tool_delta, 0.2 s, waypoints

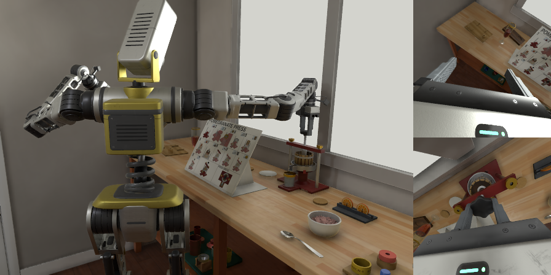R 446 299 1446, 0 100 0, 31 0 -95, 43. L -468 171 1598, 41 64 65, 84 0 -54, 110. Base. Camera 551, 0 22 98, 100 0 0

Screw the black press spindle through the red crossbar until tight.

R498499500500500500498 L500500500 B500500500
